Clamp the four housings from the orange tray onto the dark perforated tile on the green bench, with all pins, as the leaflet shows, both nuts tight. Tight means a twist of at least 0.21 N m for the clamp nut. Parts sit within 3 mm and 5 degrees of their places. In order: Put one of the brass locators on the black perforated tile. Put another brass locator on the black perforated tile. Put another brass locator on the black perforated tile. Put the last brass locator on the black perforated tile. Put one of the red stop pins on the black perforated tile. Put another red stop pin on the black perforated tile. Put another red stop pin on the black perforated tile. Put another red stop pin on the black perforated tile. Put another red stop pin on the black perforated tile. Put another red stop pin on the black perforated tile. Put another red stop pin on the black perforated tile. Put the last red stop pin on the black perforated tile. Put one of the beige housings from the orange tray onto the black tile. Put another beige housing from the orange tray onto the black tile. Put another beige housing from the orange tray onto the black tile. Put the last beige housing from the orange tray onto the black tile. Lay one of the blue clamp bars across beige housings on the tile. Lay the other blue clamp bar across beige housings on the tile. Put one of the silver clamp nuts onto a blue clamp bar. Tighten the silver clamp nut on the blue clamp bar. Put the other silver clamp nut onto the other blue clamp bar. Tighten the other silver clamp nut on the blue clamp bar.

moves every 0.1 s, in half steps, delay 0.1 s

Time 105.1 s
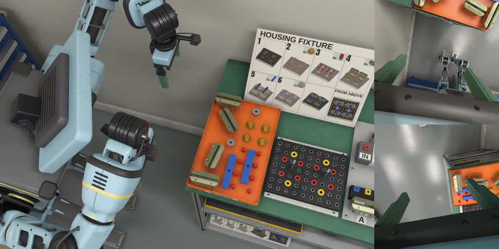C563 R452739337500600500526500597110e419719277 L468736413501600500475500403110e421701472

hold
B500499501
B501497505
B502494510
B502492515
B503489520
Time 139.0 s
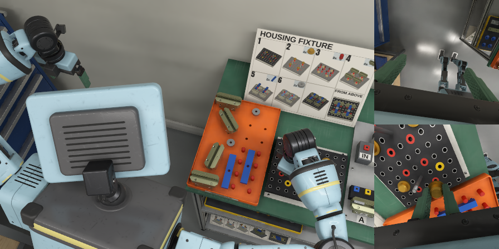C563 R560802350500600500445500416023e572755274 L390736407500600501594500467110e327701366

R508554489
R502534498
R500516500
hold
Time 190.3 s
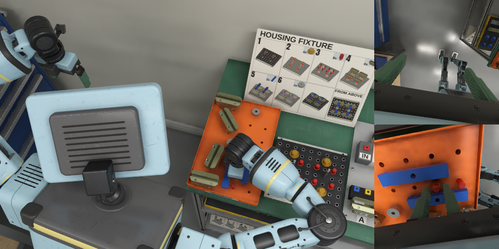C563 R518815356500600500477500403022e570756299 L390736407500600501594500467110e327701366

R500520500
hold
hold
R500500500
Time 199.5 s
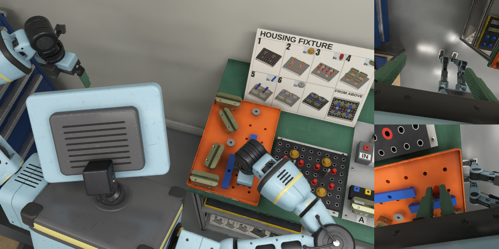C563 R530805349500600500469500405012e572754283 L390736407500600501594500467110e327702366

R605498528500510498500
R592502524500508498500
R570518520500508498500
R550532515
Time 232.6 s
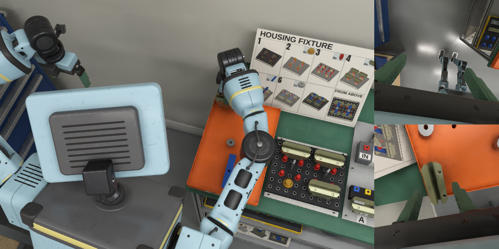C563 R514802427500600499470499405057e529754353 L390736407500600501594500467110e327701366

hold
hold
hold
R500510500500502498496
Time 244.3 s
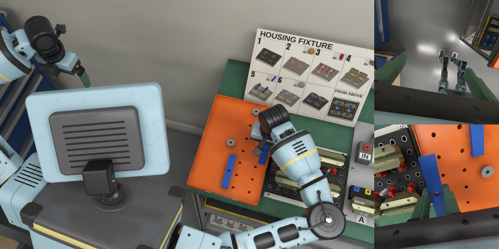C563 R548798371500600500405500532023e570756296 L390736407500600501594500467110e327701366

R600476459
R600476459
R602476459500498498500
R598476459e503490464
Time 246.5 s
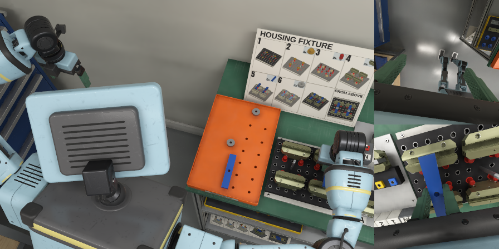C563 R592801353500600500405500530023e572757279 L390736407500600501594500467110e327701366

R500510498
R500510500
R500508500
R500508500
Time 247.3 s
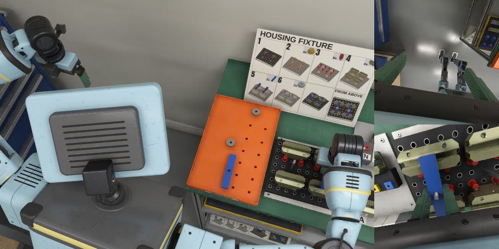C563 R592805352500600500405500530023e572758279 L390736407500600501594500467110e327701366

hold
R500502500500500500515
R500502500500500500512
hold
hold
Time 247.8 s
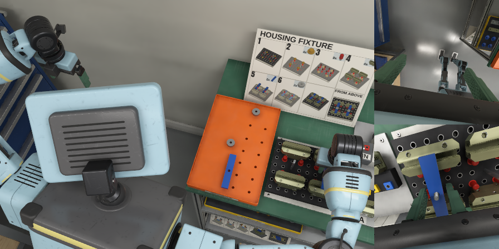C563 R592806352500600500405500530035e572758279 L390736407500600501594500467110e327701366

R500490500
R500470500
R496452501
R492442501
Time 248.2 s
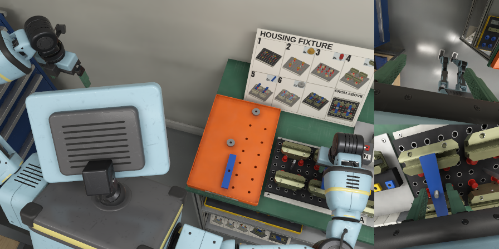C563 R592801352500600500405500530035e572757279 L390736407500600501594500467110e327701366

R476454501
R449480503
R423500506
R398512508e501496494
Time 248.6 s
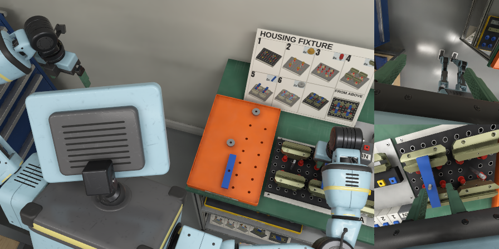C563 R584794353500600500405500530035e572756279 L390736407500600501594500467110e327701366

R384518509500498500500
R378518510
R376520509500500502503
R376518509
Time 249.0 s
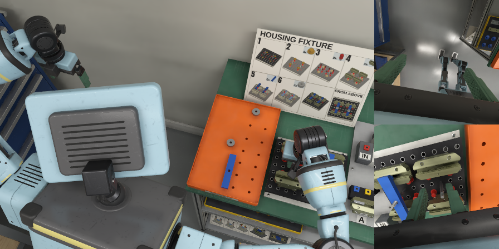C563 R559797355501600500404501529035e572756282 L390736407500600501594500467110e327701366

R378518508500498502500e498498544
R378518510
R382516510
R390516509
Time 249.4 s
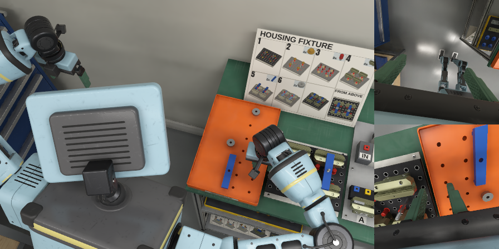C563 R532801357501600500404501528038e571756294 L390736407500600501594500467110e327701366

R404524507
R425538504
R453544504
R480540501e496510512
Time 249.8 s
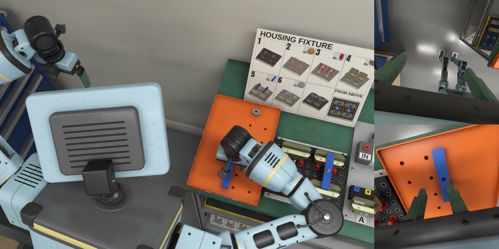C563 R513808359501600500404501528038e568760306 L390736407500600501594500467110e327701366

R494526501
R498512500
hold
hold
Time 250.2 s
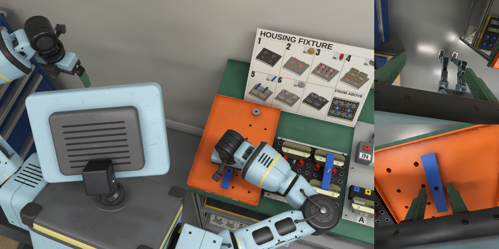C563 R511813359500600500404500528038e567760307 L390736407500600501594500467110e327701366

hold
R502514500500498500496
R502530500
R502530500
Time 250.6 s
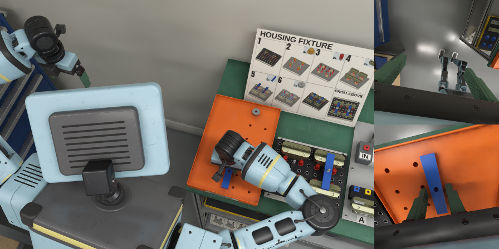C563 R511816359500600500404500528034e568762307 L390736407500600501594500467110e327701366

R500518502
R500508500
R500502500
hold
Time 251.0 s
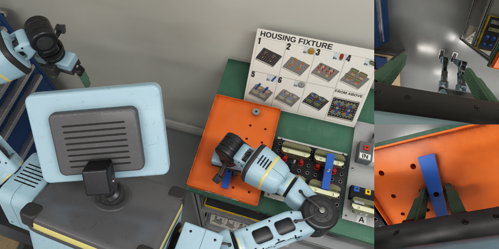C563 R511818359500600500404500528034e567763307 L390736407500600501594500467110e327701366

R500500500500500500465
hold
hold
hold
hold
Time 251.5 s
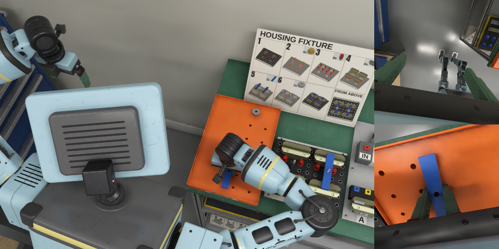C563 R511818359500600500404500528023e567763307 L390736407500600501594500467110e327701366

hold
R500480500
R502460500
R510446501
R524442501
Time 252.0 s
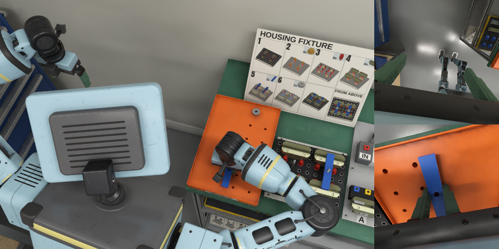C563 R512813359500600500404500527023e568760306 L390736407500600501594500467110e327701366

R550450503
R576462504500502500500
R600466503
R612462505e512484443
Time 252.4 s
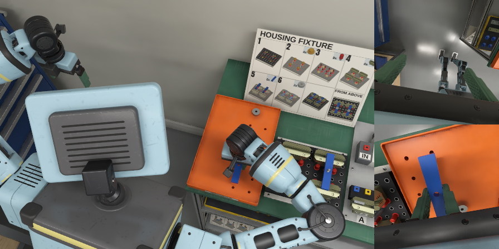C563 R525803360500600500404500528023e570757296 L390736407500600501594500467110e327701366

R616460506500502500500e509486449
R614460505e505490462
R604464504e504490472
R594472503500502498500
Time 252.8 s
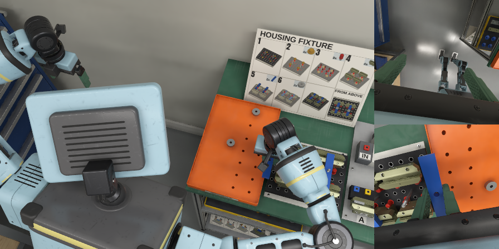C563 R550795360499600500404499529023e572754287 L390736407500600501594500467110e327701366

R576490502
R554512503
R528526502
R510526501
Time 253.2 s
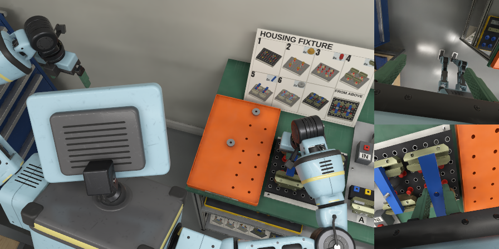C563 R565795361499600500405499530023e572755286 L390736407500600501594500467110e327702366

R500518500
hold
hold
hold
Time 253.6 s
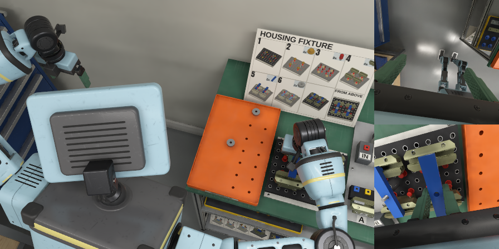C563 R566798361500600500405500530023e572756285 L390736407500600501594500467110e327702366

R500498500502500498500
R500496500504498499500
R498496500506498499500
hold
R500498500502500498500
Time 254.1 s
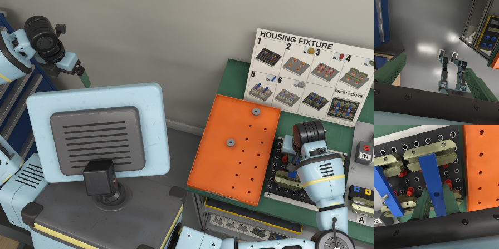C563 R565798361501600503404500529023e572756284 L390736407500600501594500467110e327702366

hold
hold
hold
R500500500
hold
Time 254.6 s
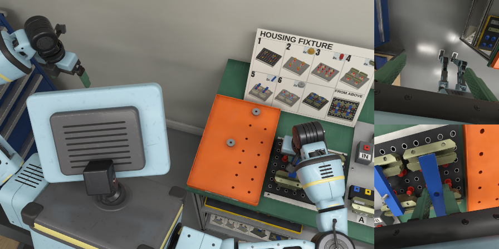C563 R566798361501600504404500529023e572756283 L390736407500600501594500467110e327702366

R500504500500500498500
R500508498
R500510498
R500510500
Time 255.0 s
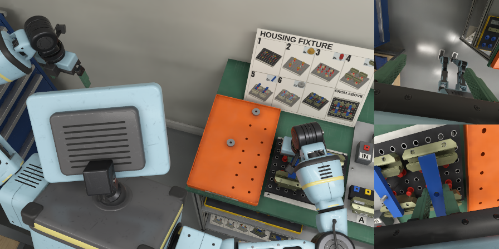C563 R566800361502600504404501529023e572757283 L390736407500600501594500467110e327702366

R500510500
R500508500
R500508500
R500510500
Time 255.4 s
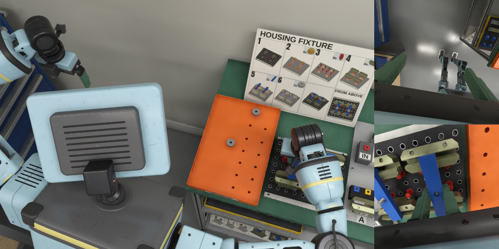C563 R566802361502600504404501529023e572757283 L390736407500600501594500467110e327702366

R500510500
R500508500
R498508500
R498508500
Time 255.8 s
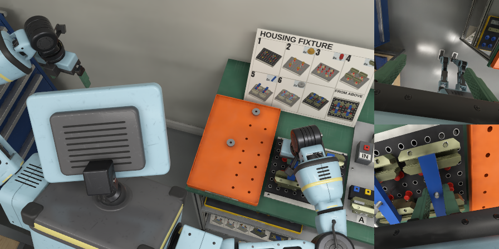C563 R566805361502600504404501529023e572758283 L390736407500600501594500467110e327702366

R500504500
hold
hold
R500502500500500500514
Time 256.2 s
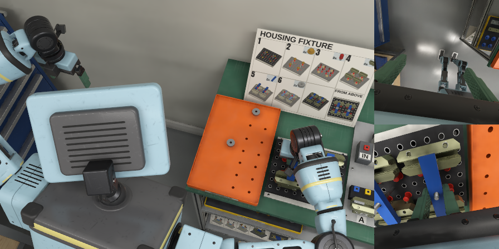C563 R566805361502600503404501529023e572758283 L390736407500600501594500467110e327702366

R500502500500500500512
hold
hold
R500492500
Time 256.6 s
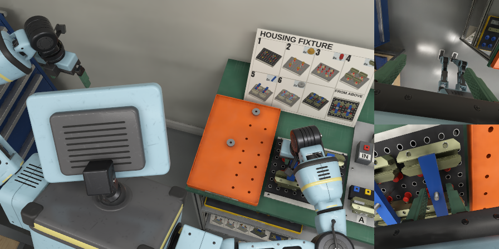C563 R566805361502600503404501529035e572758283 L390736407500600501594500467110e327702366

R500476500
R500458502
R498446502500498500500
R485454506500488500500e498482512
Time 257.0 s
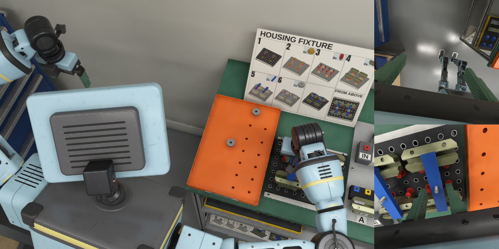C563 R565797361502600504404501529035e572756284 L390736407500600501594500467110e327702366

R466476516500474500500
R444500529498456500503
R424518538496440497500
R411524545496430497504
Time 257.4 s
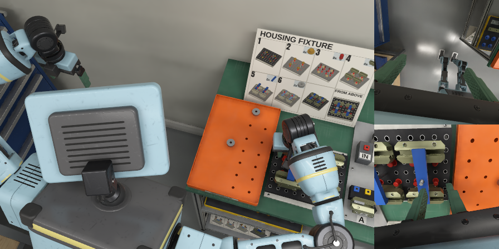C563 R554796367502600503400502497038e571755292 L390736407500600501594500467110e327701366

R405526546498426500500e487504569
R401528545498424500500e482504572
R401528547498424500500e475508579
R403526547498426502503e469508583
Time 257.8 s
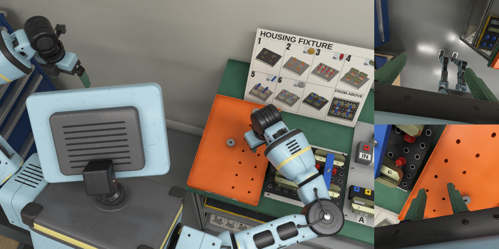C563 R533802377501600502418502443040e567757309 L390736407500600501594500467110e327701366

R412526543498432502500e468508572
R427528535498442500500
R446534527500456500500
R463540517500472502500
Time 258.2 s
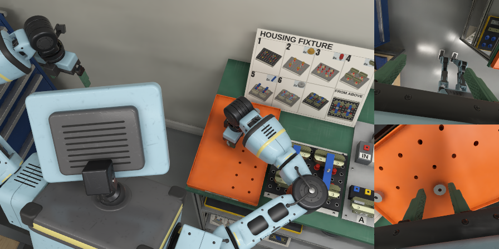C563 R516808385500600500451500413043e560759323 L390736407500600501594500467110e327701366

R485534508500488502500
R496522501500496500500
hold
hold
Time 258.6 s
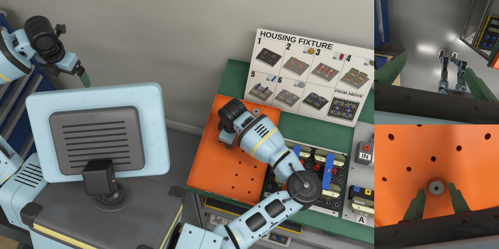C563 R514813386500600500456500410043e559762324 L390736407500600501594500467110e327701366

hold
R500514500502500500497
R500526500
R500524500500502500500
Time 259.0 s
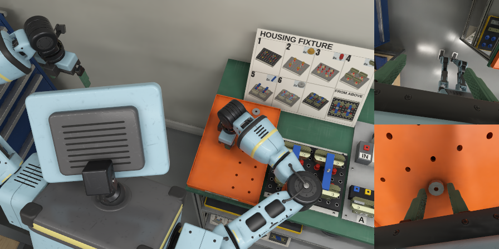C563 R514816386500600500457500410040e559763324 L390736407500600501594500467110e327701366

R500514500
R500506500
hold
R502500500500500500460
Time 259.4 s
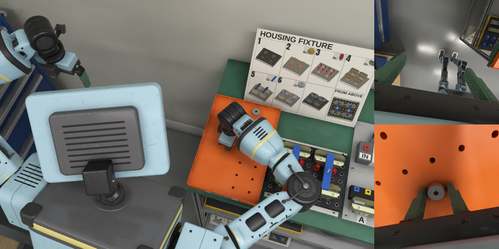C563 R514818386500600500456500410040e559764324 L390736407500600501594500467110e327701366

hold
R500500500
hold
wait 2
R500484500
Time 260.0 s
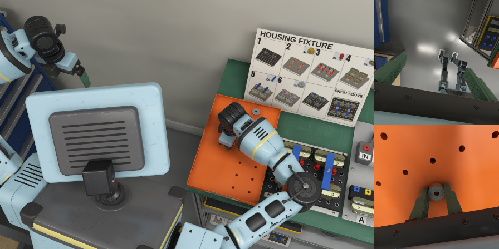C563 R514818386500600500456500410028e559764324 L390736407500600501594500467110e327701366

R500464500
R504446497500498500500
R513442494500492500500e507468491
R534452486500482500500e515472476
